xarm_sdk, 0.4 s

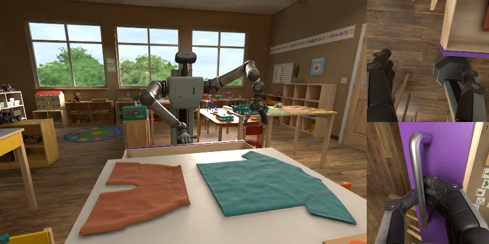R 507 -65 701, 89 1 -46, 46 3 89, 0, tips 0 -10 142, 23 -6 141, 0 2 143, -23 -6 141. L 540 398 886, 0 0 -100, 0 -100 0, 126, tips 0 76 145, 23 -74 147, 0 -74 147, -23 -74 147. Base. Camera 1619 -282 1167, -96 17 -23, 17 99 0
right.set_servo_cartesian([506.8, -64.7, 701.2, 117.7, 1.0, 91.5])
right.set_gripper_position(0)
right.move_thumb(0.0, -10.2, 142.3)
right.move_index(23.0, -5.7, 140.6)
right.move_middle(0.0, 1.6, 142.7)
right.move_ring(-23.0, -6.0, 140.8)
left.set_servo_cartesian([540.1, 398.4, 885.7, 179.9, 0.1, 0.0])
left.set_gripper_position(850)
left.move_thumb(0.0, 75.7, 144.9)
left.move_index(23.0, -74.1, 146.5)
left.move_middle(0.0, -74.1, 146.5)
left.move_ring(-23.0, -74.1, 146.5)
base.move(0.0, 0.0, 0.0)

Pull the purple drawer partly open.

right.set_servo_cartesian([560.2, -63.9, 702.0, 117.8, 1.0, 91.0])
right.move_thumb(0.0, 10.5, 130.6)
right.move_index(23.0, -5.8, 140.2)
right.move_middle(0.0, -6.0, 140.1)
right.move_ring(-23.0, -6.3, 140.2)
left.set_servo_cartesian([540.6, 398.6, 885.2, 180.0, 0.0, 0.0])
base.move(0.1, 0.0, 0.0)
